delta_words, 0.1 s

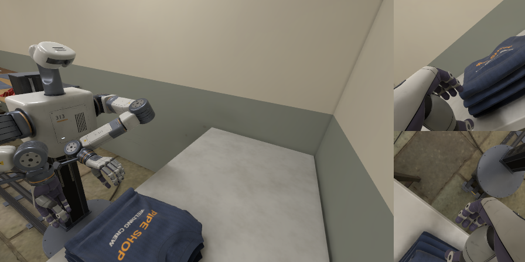R -384 522 382, 65 70 -30, -63 72 30, 50, tips 15 14 124, 21 79 126, 4 80 125, -13 80 122, -28 82 109. L -299 521 555, 58 77 -26, -70 64 32, 50, tips 15 -14 124, 21 -79 125, 4 -80 125, -13 -80 122, -27 -82 109. Base. Camera 615, 4 42 90, 100 -8 0

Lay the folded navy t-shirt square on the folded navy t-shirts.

R right 0 open 1t500501500i500500500m500500500r500500500l500500500 L right 0 open 1t500500500i500500500m500501500r500500500l500500500 B486501500
